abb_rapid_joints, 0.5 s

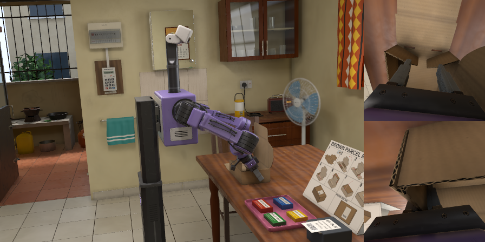R joints 62 30 79 106 -127 -92 120, 474 -74 786, 52 -8 -85, 4 100 -7, 16. L joints 64 42 96 103 -82 -99 -2, 463 140 835, 1 0 -100, 100 -8 1, 61. Torso joints 782. Base. Camera -240 -1903 1476, 16 97 -18, 98 -17 -6
T_ROB_R: MoveAbsJ [62.4,30.5,78.6,106.3,-126.5,-92.3,119.8], vmax, fine, tool0;
T_ROB_R: g_MoveTo 16.3;
T_ROB_L: MoveAbsJ [63.6,42.1,95.7,103.5,-81.9,-99.3,-2.4], vmax, fine, tool0;
T_ROB_L: g_MoveTo 61.1;
Set_torso [781.8];
Set_base [0.0,0.0,0.0];

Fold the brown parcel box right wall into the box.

T_ROB_R: MoveAbsJ [60.7,28.8,75.6,103.7,-133.7,-91.3,122.8], vmax, fine, tool0;
T_ROB_R: g_MoveTo 15.7;
T_ROB_L: MoveAbsJ [62.9,41.6,95.6,101.8,-82.1,-98.5,-3.4], vmax, fine, tool0;
Set_torso [780.7];
